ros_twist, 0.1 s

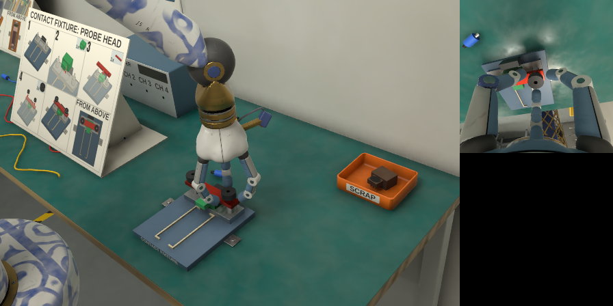R 499 -80 71, -1 0 -100, -70 -71 0, 39, tips 0 -28 146, 23 14 146, -24 14 146. Base. Camera 8 -615 651, 57 60 -57, 67 -73 -11

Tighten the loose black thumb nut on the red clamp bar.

twist: {linear: {x: 0.000, y: -0.005, z: -0.001}, angular: {x: 0.02, y: 0.07, z: 2.11}}
gripper: {position: 0.039}
thumb: {thumb_x: 0.000, thumb_y: 0.000, thumb_z: 0.000}
index: {index_x: 0.000, index_y: 0.000, index_z: 0.000}
middle: {middle_x: 0.000, middle_y: 0.000, middle_z: 0.000}
cmd_vel: {linear: {x: 0.000, y: 0.000}, angular: {z: 0.00}}
